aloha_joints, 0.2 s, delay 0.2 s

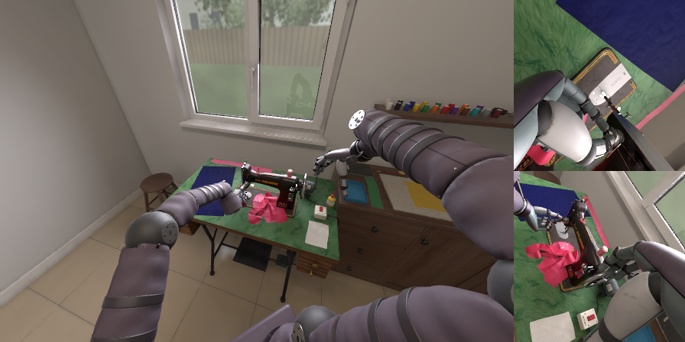R joints 26 -22 -3 108 2 54 -36, 356 -491 363, 0 0 -100, 100 0 0, 114, tips 15 -24 137, 21 109 141, 4 109 141, -13 110 136, -28 111 118. L joints -32 67 2 67 107 -9 43, 721 -300 125, 71 -70 0, -13 -13 98, 0, tips 15 -31 140, 15 -52 141, 7 -38 65, -10 -37 58, -23 -35 52. Torso joints 457. Camera 50 -42 757, 72 -37 -59, -45 -89 0
[-0.550, 1.176, 0.027, 1.161, 1.865, -0.156, 0.756, 0.00, 0.015, -0.031, 0.140, 0.015, -0.052, 0.141, 0.007, -0.038, 0.065, -0.010, -0.037, 0.058, -0.023, -0.035, 0.052, 0.446, -0.391, -0.051, 1.878, 0.037, 0.935, -0.630, 1.00, 0.015, -0.024, 0.137, 0.021, 0.109, 0.141, 0.004, 0.109, 0.141, -0.013, 0.110, 0.136, -0.028, 0.111, 0.118, 0.457]

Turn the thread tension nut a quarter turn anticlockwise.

[-0.278, 1.222, 0.381, 1.151, 2.027, -0.202, 0.445, 0.00, 0.015, -0.043, 0.137, 0.017, -0.040, 0.136, 0.007, -0.038, 0.065, -0.010, -0.037, 0.058, -0.023, -0.035, 0.052, 0.446, -0.391, -0.052, 1.877, 0.037, 0.935, -0.631, 1.00, 0.015, -0.024, 0.137, 0.021, 0.109, 0.141, 0.004, 0.109, 0.141, -0.013, 0.110, 0.136, -0.028, 0.111, 0.118, 0.457]
